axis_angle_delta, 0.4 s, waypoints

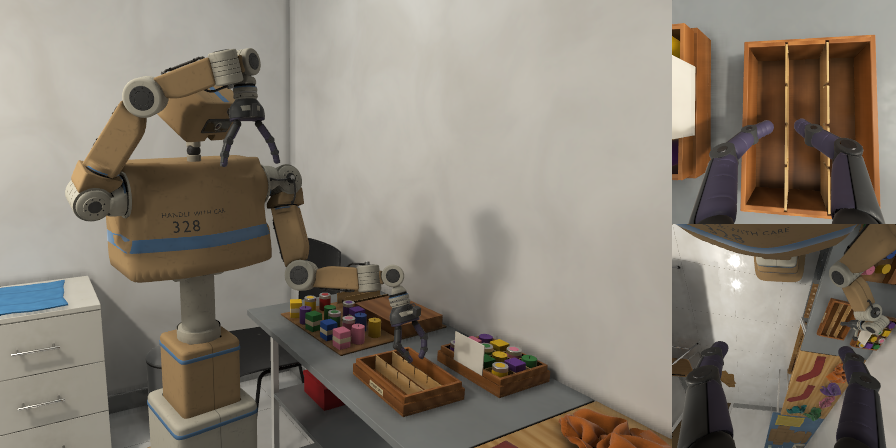R 238 57 649, 14 0 -99, 0 100 0, 126, tips 0 -74 146, 0 74 147. L 439 464 86, 42 1 -91, -13 -99 -7, 24, tips 0 20 146, 0 -20 146. Base. Camera 1473 -618 781, -78 59 -21, 61 80 1

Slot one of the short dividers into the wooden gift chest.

right position: 0.0 0.0 0.0
left position: -6.7 3.5 2.5; rotation: -0.05 0.03 1.00 12.3; gripper: 2.4; index: 0.0 -0.1 -0.1
base: 0.0 0.0 0.0
